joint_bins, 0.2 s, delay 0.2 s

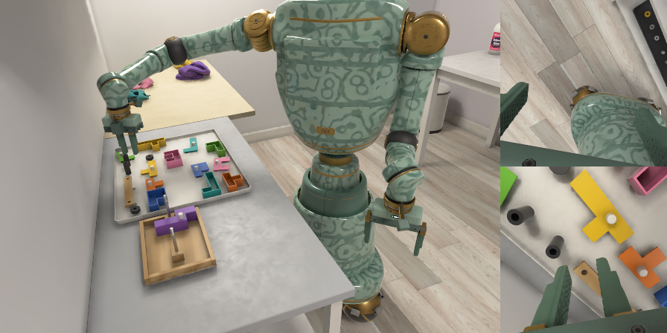R joints 54 76 -52 80 -128 99 135, 443 -564 863, 0 0 -100, -27 96 0, 27. L joints 12 -4 6 105 47 -137 45, 401 254 710, 0 0 -100, 0 -100 0, 110. Torso joints 291. Base. Camera 1163 279 1373, -75 -42 -51, -45 89 -7

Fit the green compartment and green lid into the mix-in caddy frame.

117 130 131 98 144 116 143 64 128 128 128 128 128 128 128 255 128 128 128 128
